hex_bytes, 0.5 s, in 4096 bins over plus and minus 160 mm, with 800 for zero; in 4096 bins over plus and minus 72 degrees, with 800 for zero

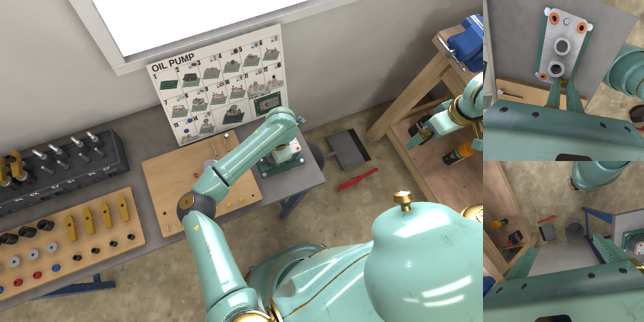R 502 718 336, 0 100 0, -93 0 -38, 110. L 93 863 337, -1 100 0, 42 0 -91, 12. Base. Camera 953, 0 94 35, 100 0 0

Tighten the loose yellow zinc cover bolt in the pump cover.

8008008008008008000007FE7FB8017FD80177BC14800800800
